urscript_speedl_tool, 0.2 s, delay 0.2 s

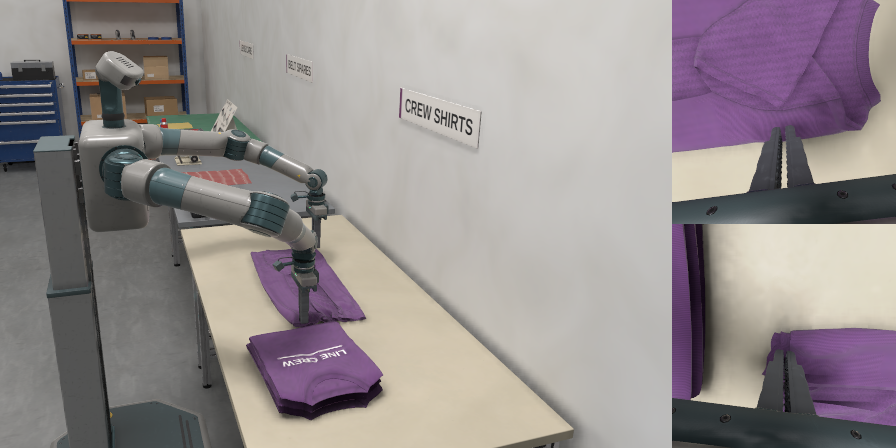R -88 929 1763, 0 100 0, -32 0 95, 3. L -64 877 2277, 0 100 0, -32 0 95, 7. Base. Camera 1750, 0 33 94, 100 -1 0

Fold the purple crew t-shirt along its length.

speedl(in_tool([0.029, 0.000, 0.002, 0.00, 0.00, 0.00]), a=5) # right
rq_move(242) # right
speedl(in_tool([0.000, 0.000, 0.000, 0.00, 0.00, 0.00]), a=5) # left
rq_move(238) # left
set_base([0.000, 0.000, 0.00])
